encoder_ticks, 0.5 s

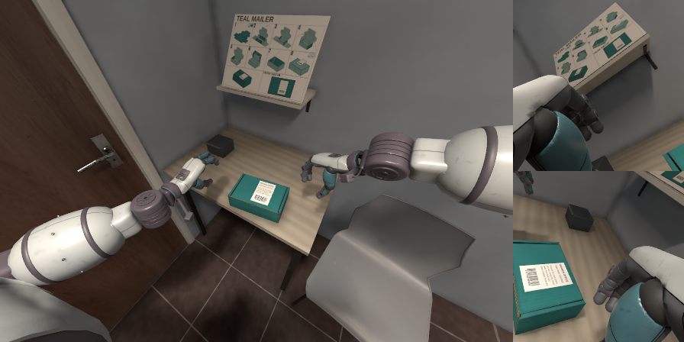R joints 126 49 -114 122 62 -37 48, 639 -45 979, -1 12 -99, 75 65 7, 55, tips 21 20 153, 29 96 155, 6 96 154. L joints 1 62 -2 133 150 32 -96, 615 343 954, 74 -7 -67, -66 7 -75, 56, tips 21 -19 153, 30 -96 155, 6 -96 155. Torso joints 464. Base. Head 18 44. Camera 203 24 1427, 69 22 -69, 30 -95 0
3483,2606,750,3432,2757,1628,2594,55,21,20,153,29,96,155,6,96,154,2065,2755,2026,3556,3757,2412,961,56,21,-19,153,30,-96,155,6,-96,155,464,0,0,2048,2248,2546

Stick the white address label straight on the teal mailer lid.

3484,2607,750,3432,2760,1628,2591,56,21,20,153,29,96,155,6,96,154,2060,2756,2029,3559,3755,2414,962,57,22,-19,154,30,-96,154,6,-96,155,464,0,0,2048,2248,2546
